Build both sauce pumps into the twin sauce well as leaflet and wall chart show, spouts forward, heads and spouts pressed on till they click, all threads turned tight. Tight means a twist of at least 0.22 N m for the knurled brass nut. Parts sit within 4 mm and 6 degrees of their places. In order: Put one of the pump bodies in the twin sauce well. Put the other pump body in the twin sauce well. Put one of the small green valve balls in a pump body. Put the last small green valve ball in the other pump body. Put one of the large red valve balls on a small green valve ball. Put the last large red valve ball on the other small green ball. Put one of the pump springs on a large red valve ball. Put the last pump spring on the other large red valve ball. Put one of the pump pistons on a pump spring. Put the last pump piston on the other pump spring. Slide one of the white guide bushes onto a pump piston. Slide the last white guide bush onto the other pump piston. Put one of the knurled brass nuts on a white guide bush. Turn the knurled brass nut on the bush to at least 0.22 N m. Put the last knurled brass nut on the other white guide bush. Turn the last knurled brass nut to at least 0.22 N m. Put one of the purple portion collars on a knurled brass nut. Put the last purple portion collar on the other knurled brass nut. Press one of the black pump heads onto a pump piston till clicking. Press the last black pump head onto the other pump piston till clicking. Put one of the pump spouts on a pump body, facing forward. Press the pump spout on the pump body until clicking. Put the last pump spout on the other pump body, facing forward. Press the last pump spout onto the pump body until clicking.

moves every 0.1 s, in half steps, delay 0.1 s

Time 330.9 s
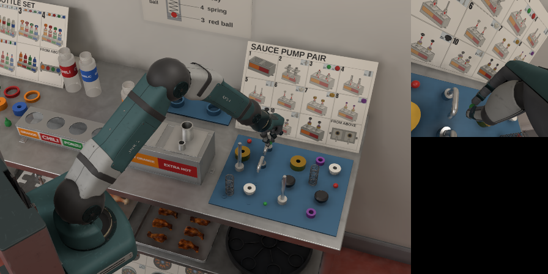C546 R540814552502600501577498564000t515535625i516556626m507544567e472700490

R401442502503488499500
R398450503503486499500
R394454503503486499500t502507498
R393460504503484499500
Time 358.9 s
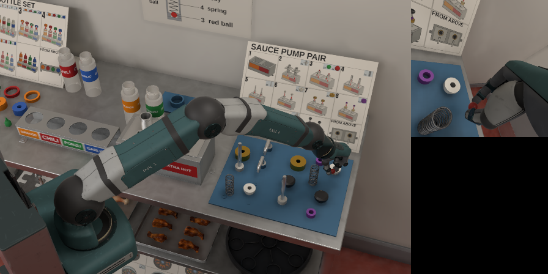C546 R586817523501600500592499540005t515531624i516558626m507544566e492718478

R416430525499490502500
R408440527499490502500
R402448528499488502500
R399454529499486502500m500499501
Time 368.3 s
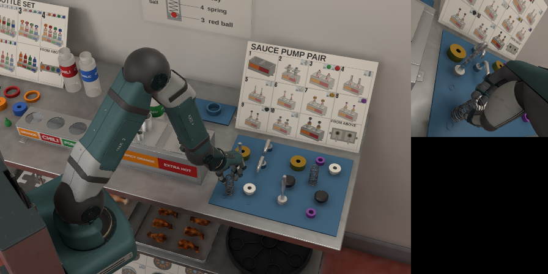C546 R509822519500600500579500561020t515529624i522564625m504563625e464687480

R493448500500498500500
R485426503500496500500i500495499
R466412506500494500500m500498499
R449408512500490500500
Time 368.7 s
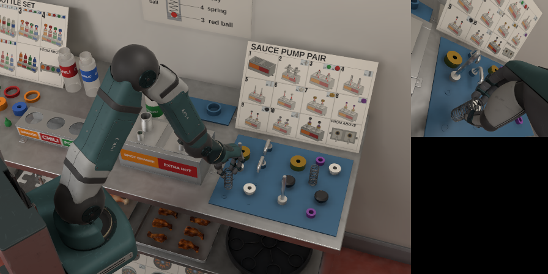C546 R507812520500600500579499562020t515529624i521564625m504563625e457680475

R433412519499484502500i499494498m500497499
R425420525499482502500t501509498i499493498
R416430532499478502500
R411436541500476500500
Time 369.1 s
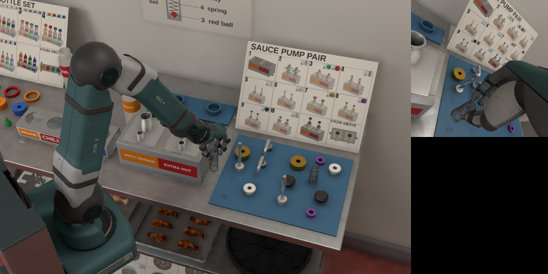C546 R495794523500600500572500569020t515529624i521564625m504563625e439671464

R407444548500474500500t500509498i500494498
R406450554499472502500
R406458561499470502500
R407462568501470503500
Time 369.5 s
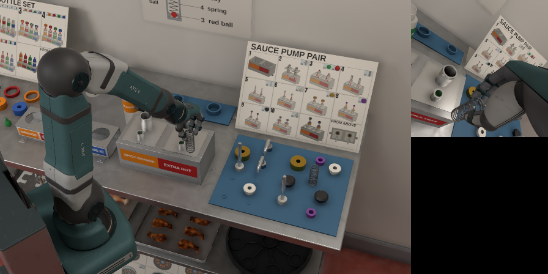C546 R478783531501600500559500581020t515529624i521564625m504563625e427668456

R408468574501470503500
R410474579501470503500
R413482586502472501500
R417490590502474501500
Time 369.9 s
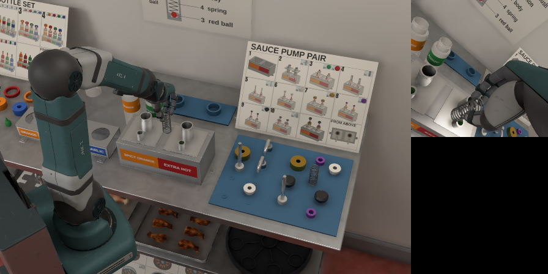C546 R461776545501600500541500591020t515529624i521564625m504563625e424667455

R426504586501478503500
R437516579501482503500
R457526558502488501500
R474528536
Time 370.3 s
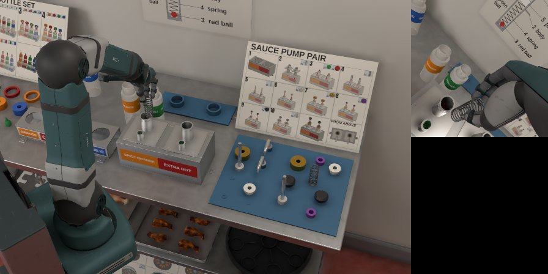C546 R448776562500600499526501597019t515529624i522563625m504564625e426669466

R488520516502498501500
hold
R496502502
hold
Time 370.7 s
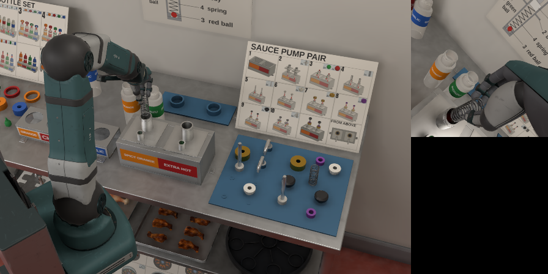C546 R445780567500600500523500597019t515529624i522563625m504564625e426671471

hold
hold
R499504497
R499510497
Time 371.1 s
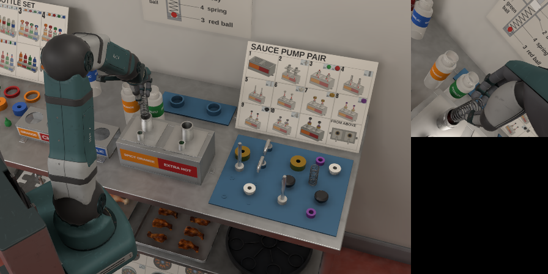C546 R445780567500600500523500597019t515529624i522563625m504564625e426671472

R500514500
R499516502
R500518500
R501524498
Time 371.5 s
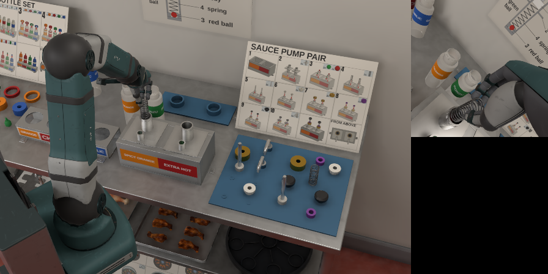C546 R444783567500600500523500597019t515529624i522563625m504564625e427671473

R500534500
R500542500
R500542500i499495499m501496498
R501538498
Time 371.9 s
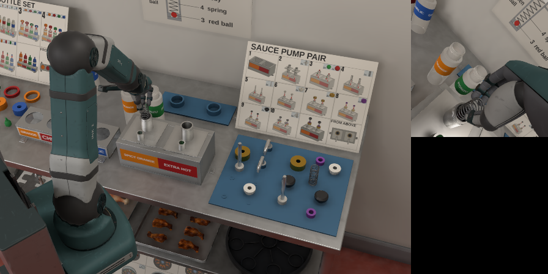C546 R445790567500600500523500597019t515529624i522563625m504564625e428673478

R500530500
R500520500
R500510500
hold
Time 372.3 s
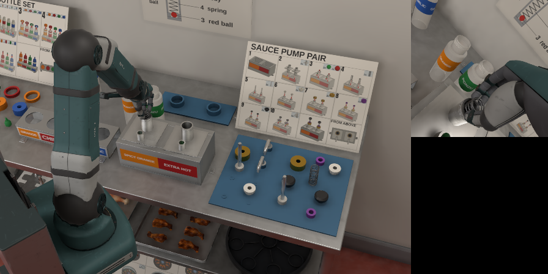C546 R445796567500600500523500597019t515529624i521563625m504564625e429675482

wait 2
R500500500t500505499i500498499m500498499
Rt500501500i500499500m500499500
Rt500498500i500502500m500502500
Rt500496500i500504500m500504500
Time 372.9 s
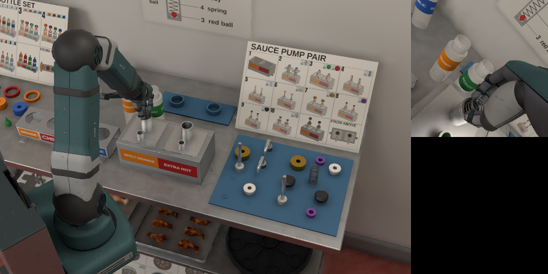C546 R445796567500600500523500597020t515528624i521564625m504564625e429675483

Rt500491500i500510500m500509500
Rm500509500
Rt500495500i500506500m500506500
Rt500499500m500502500
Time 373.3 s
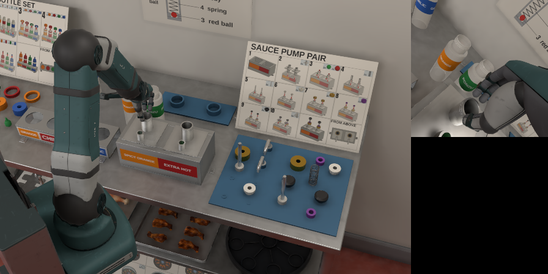C546 R445796567500600500523500597035t515521625i521572625m504572625e429675483

hold
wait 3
R505484499t500499500i500501500m500501500
R515470495500502500500
R540466487500510500500
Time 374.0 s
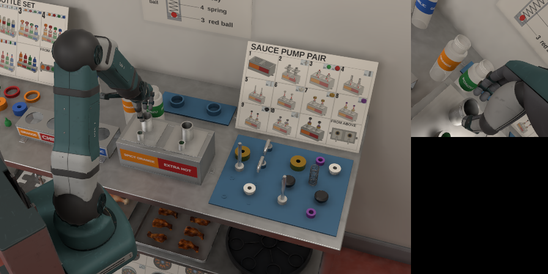C546 R445795567500600500523500597039t515520625i521574625m504574625e429675482

R568472479500516500500
R591482475500522500500
R605490471500524500500
R612496468500526500500
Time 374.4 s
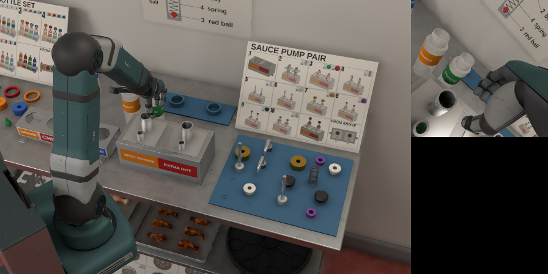C546 R457789563500600500533500594040t515519625i521575625m504575625e431673477

R613500466500526500500
R614504465498526499500
R616506464498526499500
R616508464500524500500
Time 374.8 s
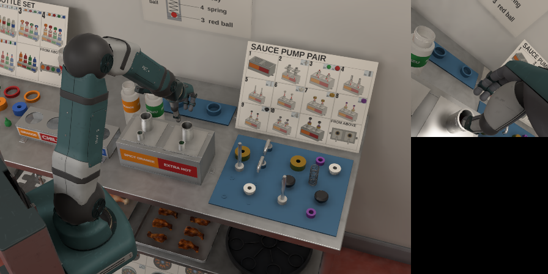C546 R478789556499600500550500587040t515519625i521575625m504575625e437673475

R616510464501524498500
R615512466501524498500
R614514465500522500500
R615514463498522499500
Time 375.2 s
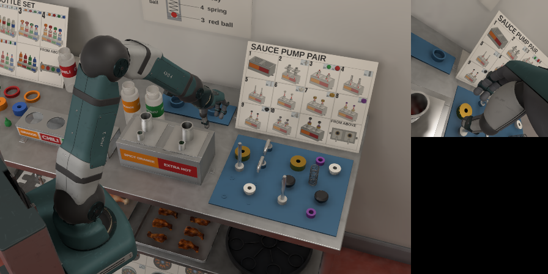C546 R500791550500600500564500577040t515519625i521575625m504575625e445676476

R615516463499520497500
R614518465501520498500
R612520464501520498500
R612520464500520500500
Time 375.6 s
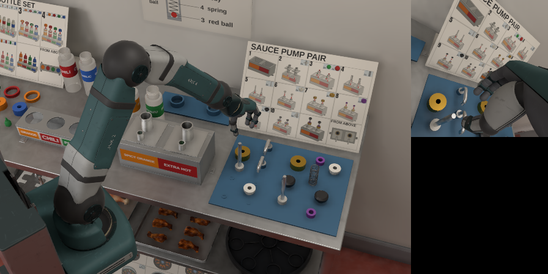C546 R522794543500600500575500566040t515519625i521575625m504575625e455681478

R611522465500518500500
R611524465501516498500
R608528466499516497500
R606530465501514498500
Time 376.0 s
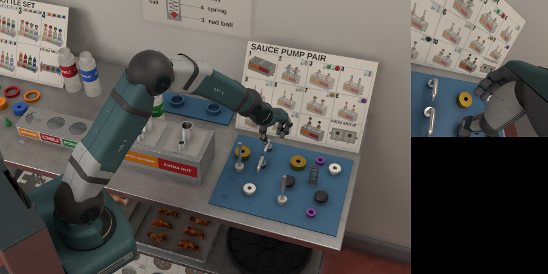C546 R544798536499600500583500556040t515519625i521575625m504575625e467688479

R605534467501514498500
R596538471501512498500
R582540474501510498500
R558540481501506498500
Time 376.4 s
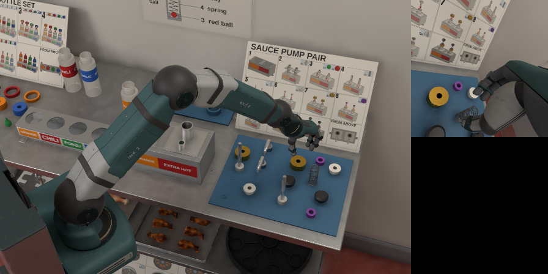C546 R565805530500600500588500547040t515519625i521575625m504575625e479699479

R535534488501504498500
R516522493
hold
hold
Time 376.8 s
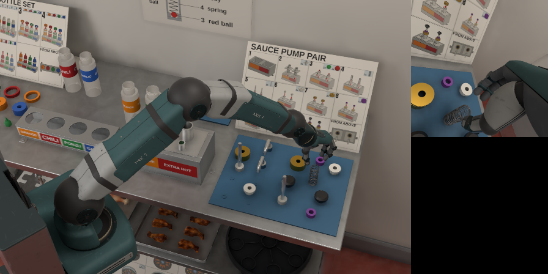C546 R573811527500600500590500544040t515519625i521575625m504575625e485707479

hold
R500522500
R502544501
R502548501
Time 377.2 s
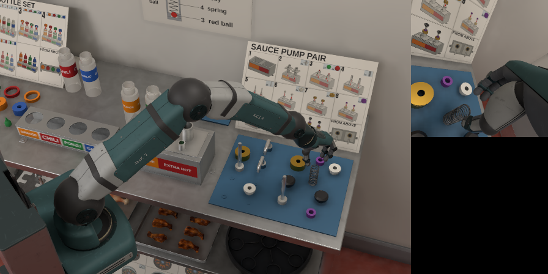C546 R574813527500600500590500544040t515519625i521575625m504575625e486708479

R500536500t500506500i500495500m500495500
R498524499500500500500
R500518500m500495500
Rt500505500i500495500m500495500
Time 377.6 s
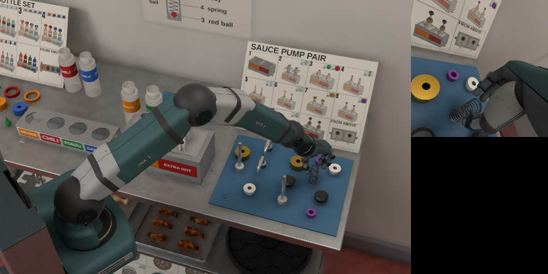C546 R574821527500600500590500544033t515523625i521571625m504571625e488712480

Rt500505500i500495500m500495500
R498500499i500495500m500495500
Rt500505500i500495500m500495500
Rt500500499i500495500m500495500
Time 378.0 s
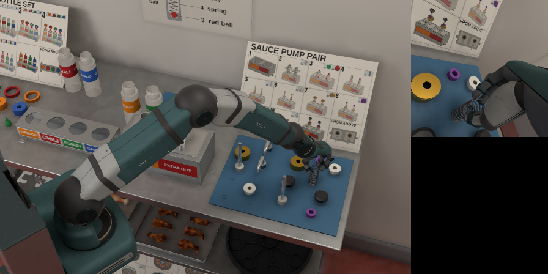C546 R574822527500600500590500544023t515528625i521566625m504566625e489713480

Rt500504499i500498500m500499500
Rt501510497i499496498m500498498
Rt501517495i499493497m500497498
Rt501517495i499491497m500496498
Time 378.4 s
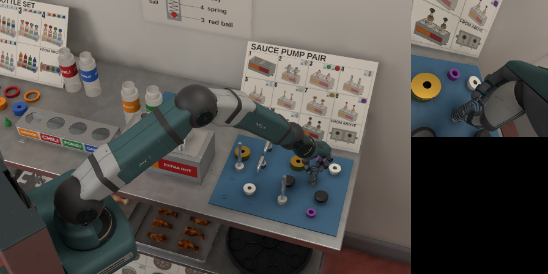C546 R574822527500600500590500544021t515528624i521564626m504564626e488713480

Rm500495498
R500496500t501513496
R500486500t501512497i500492498
R497474501t501511498i500493498m500496499
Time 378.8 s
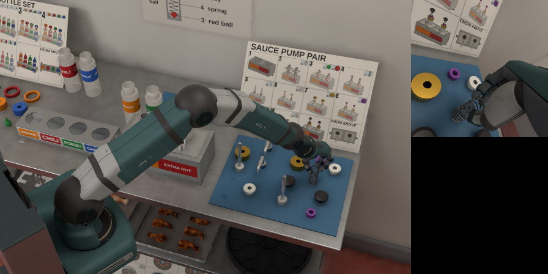C546 R574822527500600500590500544019t515530624i521564625m504564625e488713480

R485458503500498500500t500510498
R467444509500496500500
R444436516500492500500t500509497i499494498
R424436523500490500500
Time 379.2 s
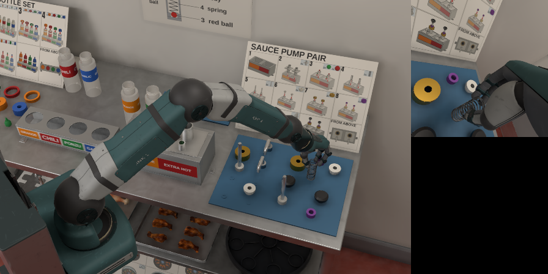C546 R570814528500600500589500545019t515530624i521564625m504564625e485707480

R410438526499488502500m501497499
R403442527499488502500i500495499
R402446528499486502500t500509498
R401450530499486502500
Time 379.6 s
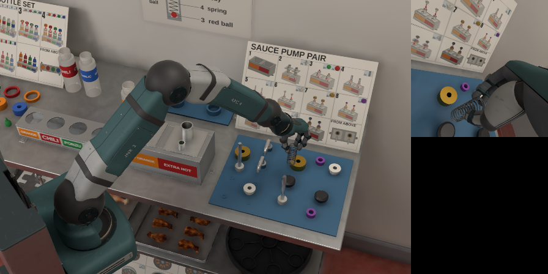C546 R554802532501600500585499552019t515530624i521564625m504564625e473693479

R399452529499484502500
R397454530499484502500
R396456532500484500500
R396458532499482502500
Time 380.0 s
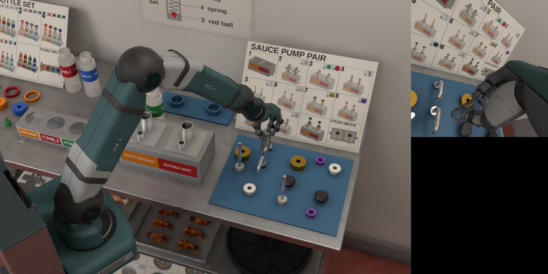C546 R534792538501600500579500561020t515530624i521564625m504564625e459682476

R393460532499482502500
R393462532499480502500
R390466533499480502500
R390468533499480502500
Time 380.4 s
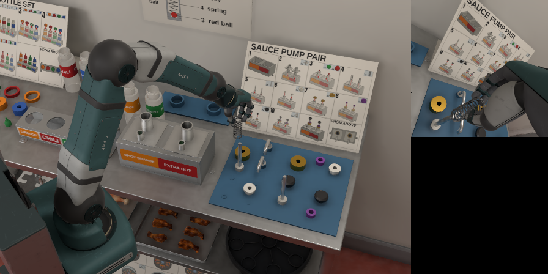C546 R513783544501600500570499571020t515530624i521564625m504564625e447675473

R390472533502478501500
R390476533500478500500
R396486532499478502500
R406496530499480502500
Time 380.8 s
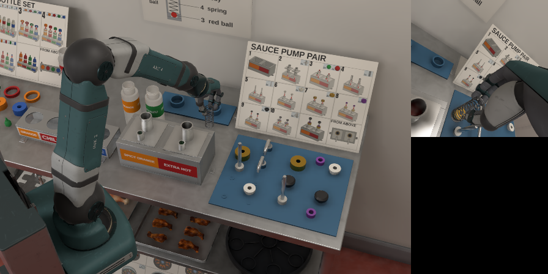C546 R492778550501600500559499581020t515530624i521564625m504564625e436671468

R431512522499486502500
R456520516500490500500
R477518507
hold
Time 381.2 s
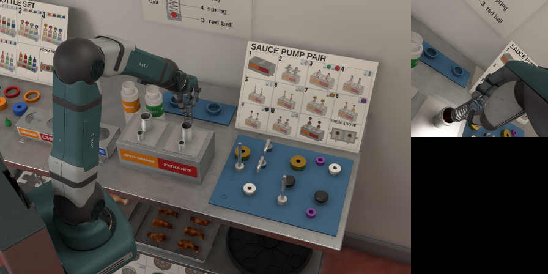C546 R478779554500600500550500587020t515530624i521564625m504564625e433671468

hold
hold
R499500502
hold
R499500502
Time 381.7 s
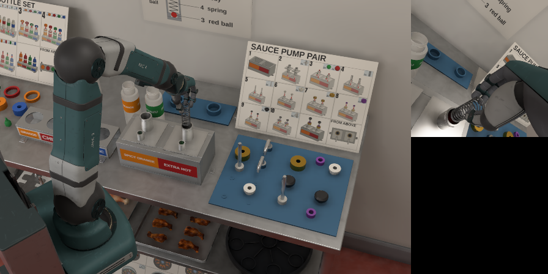C546 R477780555500600500549500587020t515530624i521564625m504564625e433671469

hold
hold
R500500500500500500500
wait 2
R501504498
R503508499
R503512499
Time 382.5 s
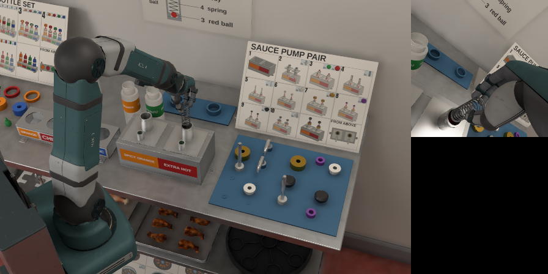C546 R477780555500600500549500587020t515530624i521564625m504564625e433671469

R500514500t501508498
R500520500
R500526500
R501534498
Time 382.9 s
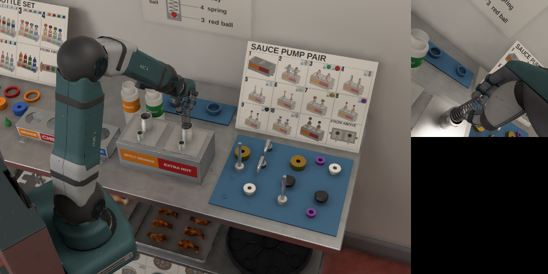C546 R477783555500600500549500587020t515530624i521564625m504564625e434672471

R501540498
R500542500
R500540500
R500530500
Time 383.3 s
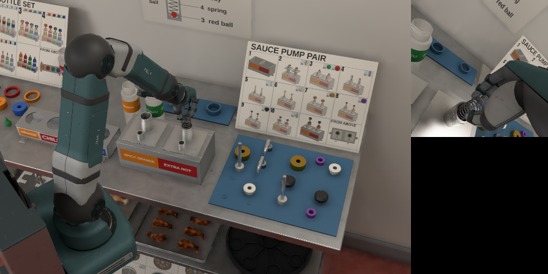C546 R477791555500600500549500587020t515530624i521564625m504564625e437674476

R500520500
R500510500
hold
hold
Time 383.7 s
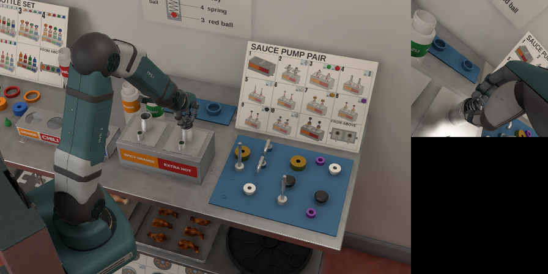C546 R477796555500600500549500587020t515530624i521564625m504564625e439675479

hold
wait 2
R501500498
R501498498500502500500
hold
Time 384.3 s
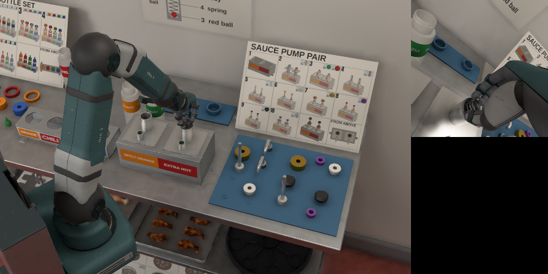C546 R477796555500600500549500587020t515530624i521564625m504564625e439675479

hold
R500500500500500500500
Rt500506499i500496499
Rt500502500i500499500m500499500
Rt500499500i500501500m500501500
Rt500497500i500503500m500504500
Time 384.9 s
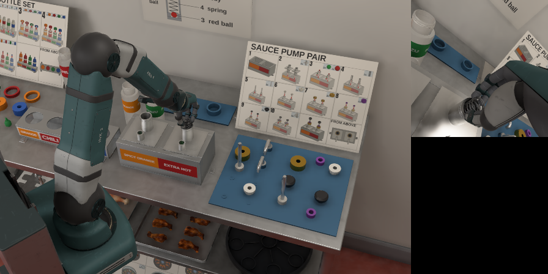C546 R477796555500600500549500587020t515529624i521564625m504564625e439675479

Rt500495500i500505500m500505500
Rt500491500i500509500m500509500
Rt500494500i500507500m500506500
Ri500504500
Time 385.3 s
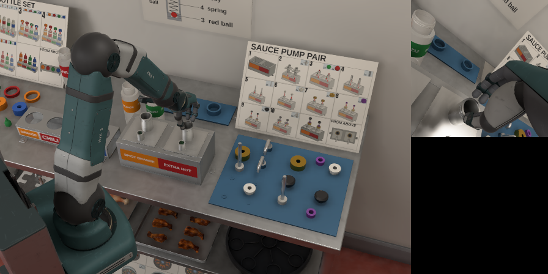C546 R477796555500600500549500587031t515524625i521570626m504570626e439675479

hold
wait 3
R504486498t500506500i500495500m500495500
R512474495500502500500
R537472489500508500500i500494500m500495500
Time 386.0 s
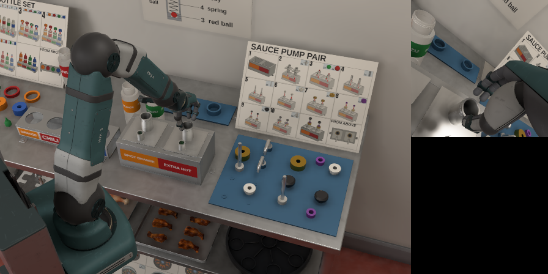C546 R477795555500600500549500587036t515521625i521573626m504573626e438675478

R563482484500514500500t500504499i500497499m500499499
R588498477500520500500t500501500i500499500m500499500
R601510474500522500500m500499500
R609522471500524500500
